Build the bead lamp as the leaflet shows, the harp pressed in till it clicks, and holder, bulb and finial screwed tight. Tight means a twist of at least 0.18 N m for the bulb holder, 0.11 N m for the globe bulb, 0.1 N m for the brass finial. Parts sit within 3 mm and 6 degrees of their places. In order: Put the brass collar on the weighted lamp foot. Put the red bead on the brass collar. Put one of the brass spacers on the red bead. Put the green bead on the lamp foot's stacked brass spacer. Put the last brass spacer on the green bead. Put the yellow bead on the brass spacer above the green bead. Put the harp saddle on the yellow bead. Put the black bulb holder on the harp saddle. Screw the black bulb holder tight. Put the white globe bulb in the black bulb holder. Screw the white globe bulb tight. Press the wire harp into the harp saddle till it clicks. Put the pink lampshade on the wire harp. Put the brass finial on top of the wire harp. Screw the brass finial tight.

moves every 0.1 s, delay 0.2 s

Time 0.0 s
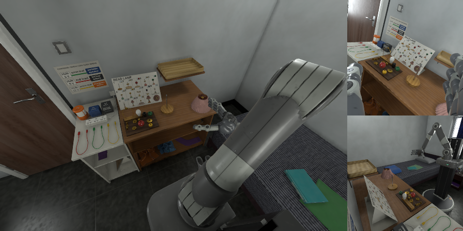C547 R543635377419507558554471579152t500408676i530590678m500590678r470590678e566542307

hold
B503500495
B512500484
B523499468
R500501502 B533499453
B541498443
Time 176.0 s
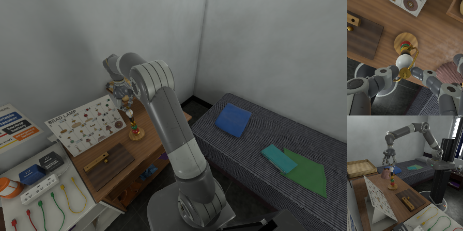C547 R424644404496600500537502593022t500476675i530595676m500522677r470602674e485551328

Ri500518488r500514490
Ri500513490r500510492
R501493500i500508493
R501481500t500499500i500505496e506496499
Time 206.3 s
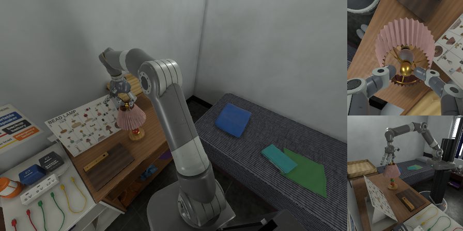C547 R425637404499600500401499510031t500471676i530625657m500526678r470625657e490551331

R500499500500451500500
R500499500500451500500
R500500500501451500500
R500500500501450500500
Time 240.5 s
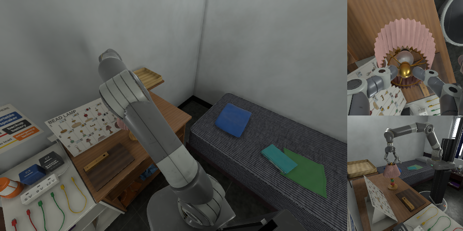C547 R425638404500600500535500406027t500474675i530606670m500524678r470606671e469553317

R500500500500478500500i500506495r500507494
R500500500500458501500r500504496
R501500500500449501500i500502498r500503497
R501499500500448500500r500504496
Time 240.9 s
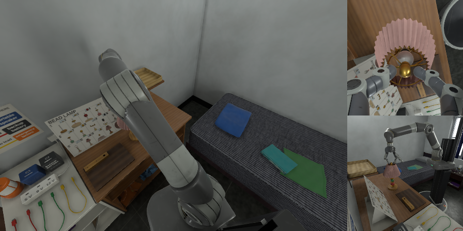C547 R425638404500600500548500412030t500472676i530622659m500526678r470622659e470553318

R500500500500447500500
R499500500500448500500
R500500500500448500500r500503497
R500499500500448500500
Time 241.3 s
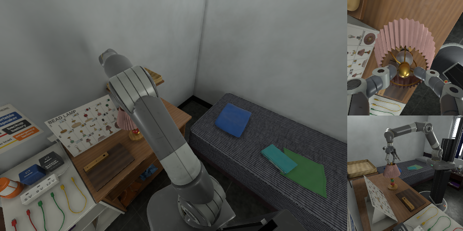C547 R425638404500600500596500473031t500472676i530624657m500526678r470621660e475551321

R501500500500448501500
R500500500500448501500r500503497
R500500500500448500500
R500500500500448500500
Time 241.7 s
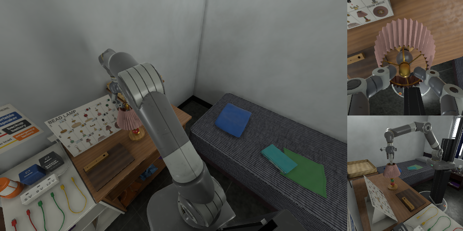C547 R425638404500600500586500551031t500472676i530624657m500526678r470620661e479551323

R501500500500449500500r500503497
R501500500500450500500
R500500499500451500500r500503497
R500500500500451500500r500503497e510501509
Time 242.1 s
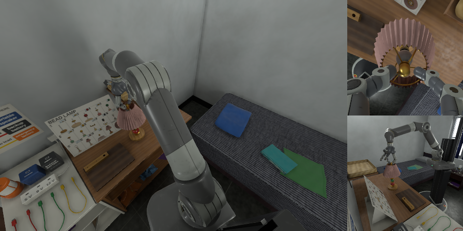C547 R425638404500600500523500597031t500472676i530624657m500526678r470619662e483550326

R500500500500451500500r500503497
R501500500500451500500
R500500500500450500500r500505496
R500500500500451500500
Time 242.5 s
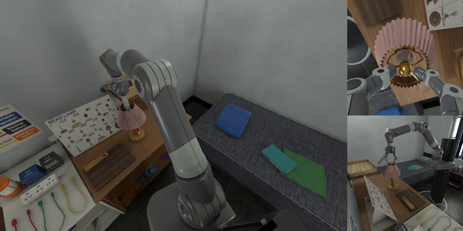C547 R425638404500600500450500587031t500472676i530624657m500526678r470616664e487550329

R500500500500464499500
R500500500500484499500r500505496
Rr500505496
hold
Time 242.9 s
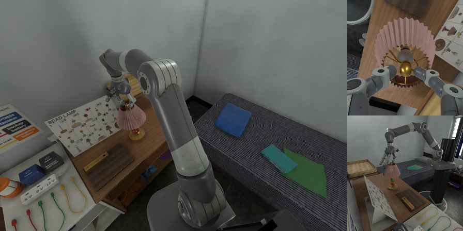C547 R425638404500600500406500535031t500472676i530624657m500526678r470620661e490551331

hold
R500500500500487500500r500502498
R500500500500467500500
R501500500500454500500
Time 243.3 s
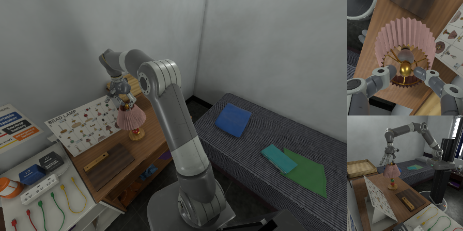C547 R425638404500600500405500532031t500472676i530624657m500526678r470623659e489551332

R501500500500451500500
R500500500500451500500
R500500500500451500500
R500500500500450500500
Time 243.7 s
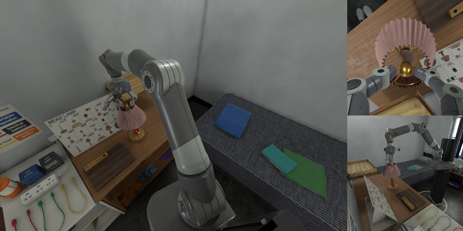C547 R425638404500600500404500471031t500472676i530624657m500526678r470623659e492552334

R500500500500450500500
R500500500500451500500
R500500500500451500500
R501500500500464500500
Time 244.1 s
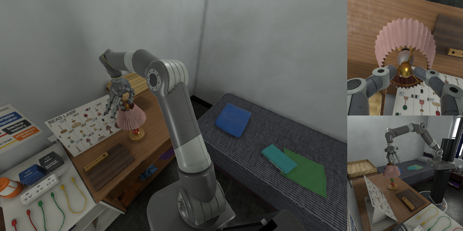C547 R425638404500600500451500413031t500472676i530624657m500526678r470623659e495553336

R500500500500485500500
hold
hold
Rm500499500r500502498
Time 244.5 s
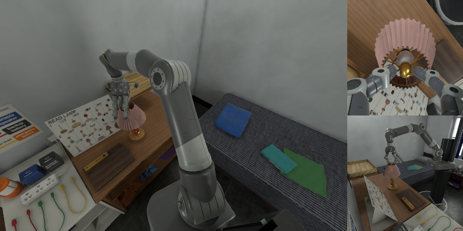C547 R425638404500600500501500400031t500472676i530624657m500526678r470623659e497554338

Rt500504500m500495500
hold
Rt500504500m500495500
Rt500504500m500495500
Rt500504500m500495500
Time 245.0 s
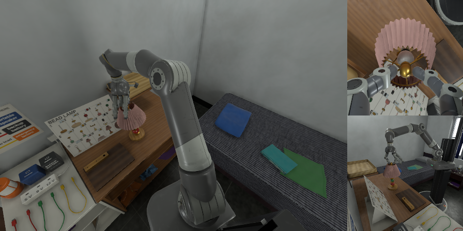C547 R425638404500600500500500400025t500474676i530624657m500523678r470622659e497554338

Rt500504501m500500499
Rt500499500m500498499
Rt500509497i500497503m500483494r500501499
Rt500518492i500494505m500469486r500497502
Rt500524489i500493506m500461480r500493505
R501499501500513500500i500492506m500463481r500492506
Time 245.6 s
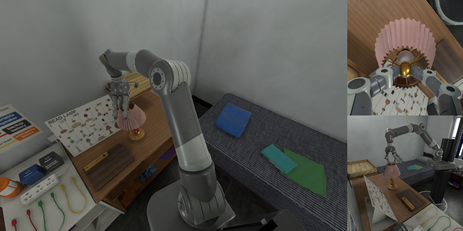C547 R425638404500600500500500400018t500478676i530624657m500520678r470622660e497554338

R501499501500534500500t500524489i500492506m500463480r500495504
R500499501500547500500i500492506r500498501e496498497
R499499500500551500500i500492505
R500500501500551500500t500522490i500492505
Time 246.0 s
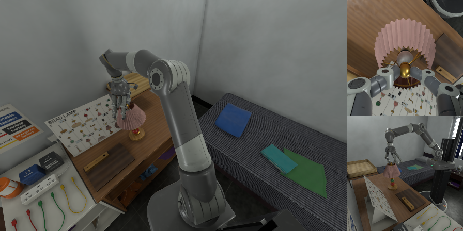C547 R425638404500600500476500403014t500480675i530615665m500518677r470609670e496553337

R500500501500551500500i500492505r500502498
R500500500500551500500t500516492i500492505m500476487
R500500501500550500500i500492504
R499500500500550500500t500497504i500522484m500506506r500522483
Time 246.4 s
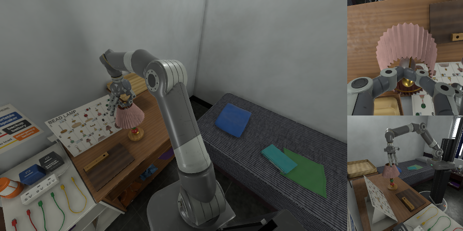C547 R425638404500600500415499448000t500488672i530605671m500505672r470603673e493552335

R499500500500551500500m500505506
R500501501500551500500t500499503m500504505
R501501501500550500500t500503501m500500502
R501501501499550500500t500507497i500499501m500492497r500506495
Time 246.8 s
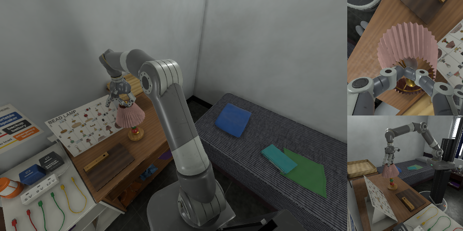C547 R425638404500600500403500522000t500485675i530617663m500506676r470614666e490551332

R502502501499551500500t500516492i500494505m500479488r500501499
R502502500499551499500t500522489i500493506m500471483r500497502
R501502500499551499500i500492506m500471483r500494505
R500502500500551500500i500492506m500470482r500496503
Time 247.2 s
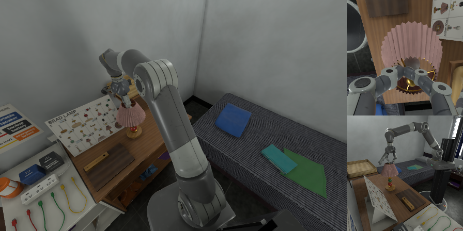C547 R425638404499600500446499584000t500487675i530622659m500505676r470619662e487550329

R501503500500551500500t500521489i500492506m500469481r500498502
R502503499500537500500i500492505m500468481r500497502
R501503499500516500500t500522489i500492505m500467480
Rt500522488i500492505m500466479r500498501
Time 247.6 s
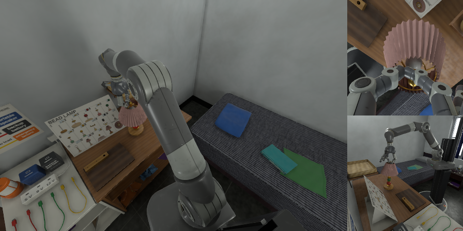C547 R425638404500600500521500598000t500489675i530612667m500505676r470612667e483551326

R501503499499500500500i500492505
Ri500493504r500501499
hold
R500502499
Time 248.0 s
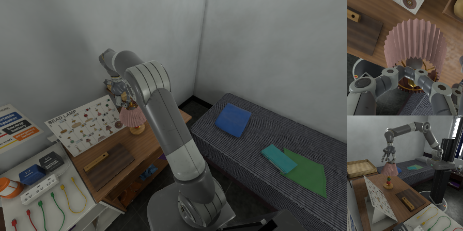C547 R425638404500600500535500594000t500489675i530602673m500505676r470605672e482550326

R499502501i500498501
R498502503
R498502504500500500500
R498501504i500499500
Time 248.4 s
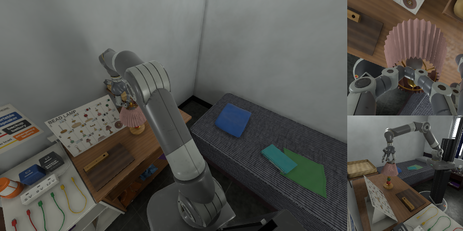C547 R424638404500600500535500594000t500489675i530598675m500505676r470603674e482551326

R497501504
R496501505i500499500
R496501505i500498500
R496501505
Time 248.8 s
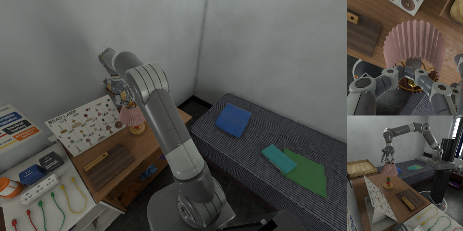C547 R423638407500600500535500594000t500489675i530596676m500505676r470603674e481553328

R496501505i500499500
R497501505
R497501505
R497501505
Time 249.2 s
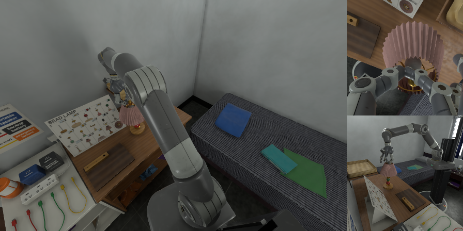C547 R421638409500600500535500594000t500489675i530594676m500505676r470603674e479556330

R497500505
R497500504
R498500503
R498500503
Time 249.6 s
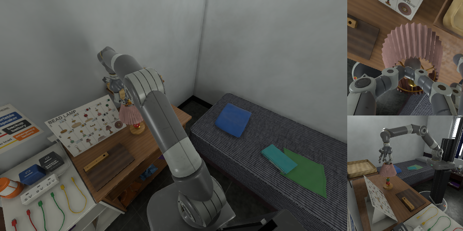C547 R420638412500600500535500594000t500489675i530594676m500505676r470603674e477559332

R498500503
R497500503
R498500503
R498500503
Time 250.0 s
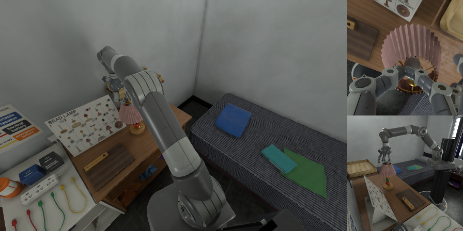C547 R419638413500600500535500594000t500489675i530594676m500505676r470603674e476561334

R498501503
R498501503
R498501503
R498501503
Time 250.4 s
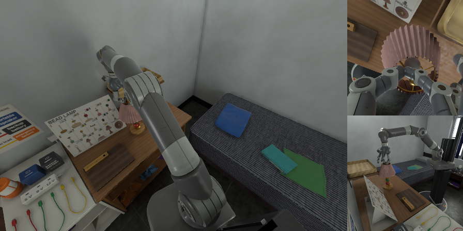C547 R417638415500600500535500594000t500489675i530594676m500505676r470603674e475563335

hold
R500500501
R500499500
hold
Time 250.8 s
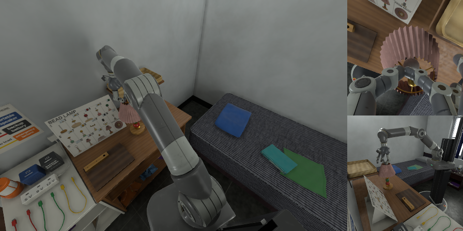C547 R416639416500600500535500594000t500489675i530594676m500505676r470603674e474565336

R499499500
R499493500
R498486500
R499481500
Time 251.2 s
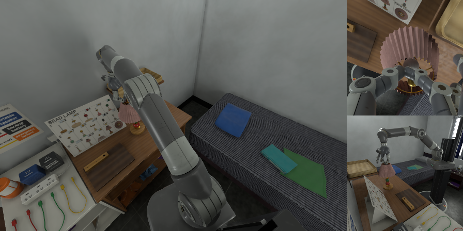C547 R416638417500600500535500594000t500489675i530594676m500505676r470603674e474566337

R500481500
R500487500
hold
hold
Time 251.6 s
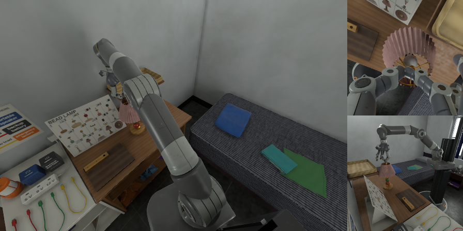C547 R416630417500600500535500594000t500489675i530594676m500505676r470603674e474566337

hold
R502500500500495500500m500467479r500504498
R504500501500491500500t500514492i500507497m500477486r500508494
R505501501500487500500t500497498i500519490m500500497r500516488
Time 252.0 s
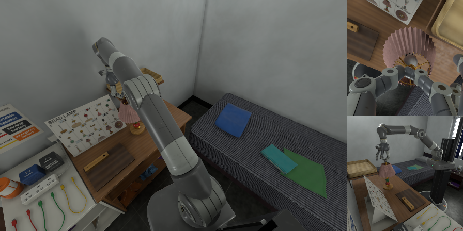C547 R416630417500600500534500594000t500489675i530594676m500505676r470603674e474566337

R506501501500483500500t500484501i500524486m500519502r500512491
R506501502500481500500t500483501i500519487m500522502r500513490
R506501502500482500500i500514489m500519503r500509492
R506501501500482500500r500507494
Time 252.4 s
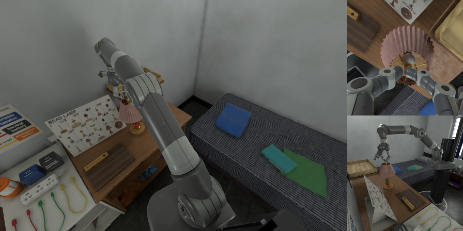C547 R418630417500600500512500599010t500481675i530615665m500514676r470616664e475565337

R506500501500482500500
R506500501500482500500i500501499
R506501501500483500500
R505501501500486500500
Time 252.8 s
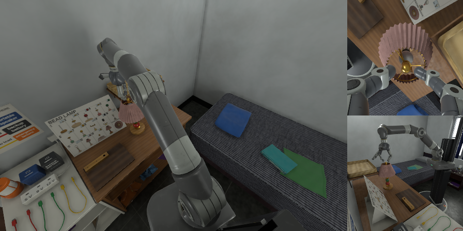C547 R420631418500600500484500599033t500470676i530625657m500527678r470625657e478563337

R503500500500490500500
R502500500
R501500500500499500500
hold
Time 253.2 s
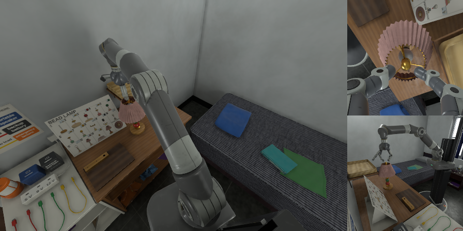C547 R422631418500600500465500594034t500470676i530625657m500527678r470625656e480562337

hold
R501507502
R501513503
R501514502
R501511500e503501504
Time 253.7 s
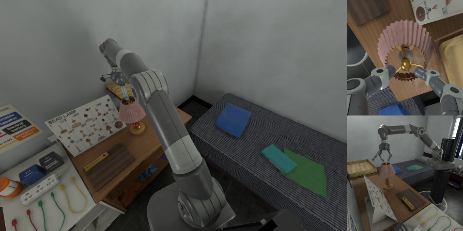C547 R423632418500600500465500594034t500470676i530625657m500527678r470625656e480562338

R500509499
R500508500
R500505500
hold
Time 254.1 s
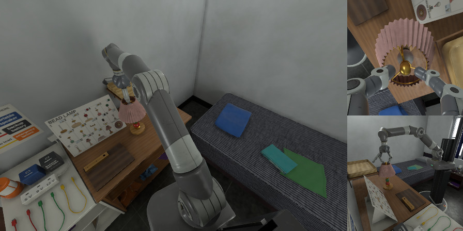C547 R423637419500600500465500594034t500470676i530625657m500527678r470625656e481563339

hold
Rt500503500m500496500
Rt500504500m500495500
Rt500504500m500495500
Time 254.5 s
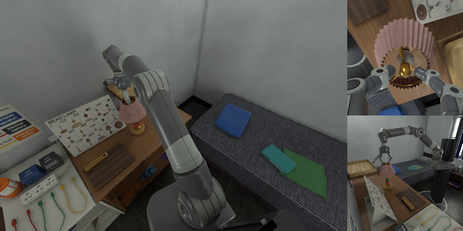C547 R423639419500600500465500594034t500470676i530625657m500527678r470625656e481563339

Rt500504500m500495500
Rt500504500m500495500
Rt500504500m500495500
Rt500504501m500498500
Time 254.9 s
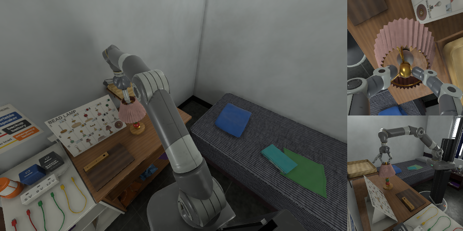C547 R423639419500600500465500594024t500474675i530625657m500522678r470625656e481563339

R500500500t500501501m500500499
Rt500509497i500497503m500484494r500497503
Rt500519492i500493506m500468485r500493506
Rt500526487i500493506m500458477r500493506
R500500500500504500500t500526487i500492506m500460478r500492506
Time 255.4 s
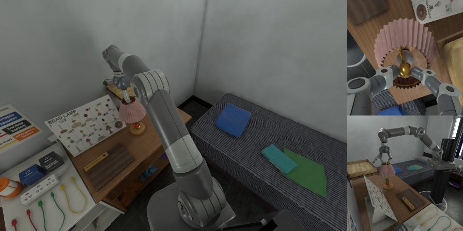C547 R423639419500600500465500594018t500478676i530624657m500519678r470625657e481563339

R500499500500508500500t500527487i500492506m500460477r500492506
R500499500500509500500i500492506r500492506
R500499500500508500500i500492505r500492505
R500499500500505500500i500492505r500492505
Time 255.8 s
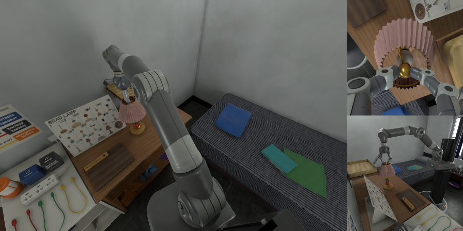C547 R423639419500600500471500596015t500479675i530615665m500517677r470615665e481563339

Ri500492505r500492505
Ri500492505r500492505
Ri500494503r500492504
R500499500499503500500
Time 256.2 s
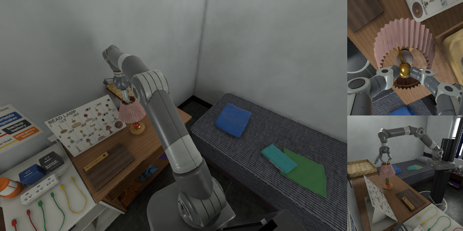C547 R423639419500600500477500597015t500479675i530605672m500517677r470605671e480563339

R500499500499514500500
R500499499500524500500i500497501m500460478r500497501
R500499499500529500500
R500499500500528500500i500496501r500498501
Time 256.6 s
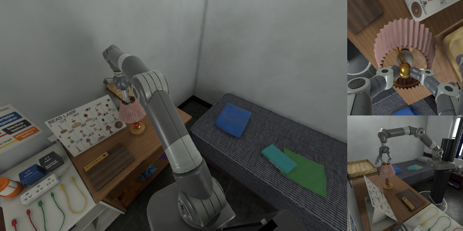C547 R423639419500600500485500599015t500479675i530599675m500517677r470597675e480563339

R501499500500517500500
R502499499500506500500
hold
hold
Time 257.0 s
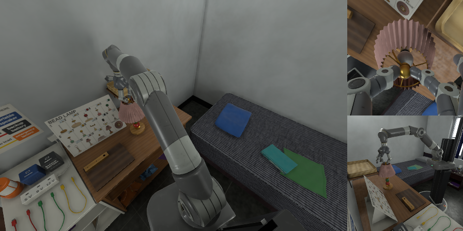C547 R423639419500600500520500598014t500479675i530594676m500517677r470595676e479563337

hold
Rt500516493m500474488
Rt500503499m500495499
Rt500499500m500501500
R500500499t500497500m500502500
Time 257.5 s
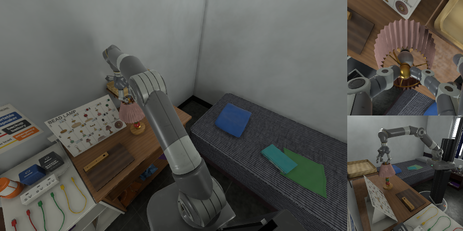C547 R423639419500600500522500598015t500479675i530594676m500518678r470595676e479563337

Rt500496500m500502499
Rt500494500i500506498m500505499r500505497
Ri500518491m500506499r500516491
Ri500520489m500505500r500517491
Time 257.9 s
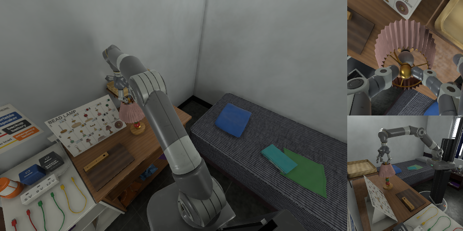C547 R423639419500600500522500598022t500476675i530594676m500522678r470595676e479563337

Ri500518489m500502501r500516490
Ri500514490r500514490
Ri500509492r500512491
R501499500i500505495
